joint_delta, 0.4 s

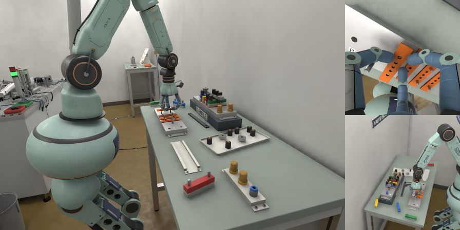R joints -22 22 128 1 22 112, 331 158 44, 0 6 -100, -1 -100 -6, 23, tips 0 -24 133, 15 9 132, -15 9 132. Torso joints 267. Base. Camera 116 -816 390, 21 91 -35, 97 -24 -4

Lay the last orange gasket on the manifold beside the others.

R503503505508486482485t500505497i500497499m501497499 B500500500
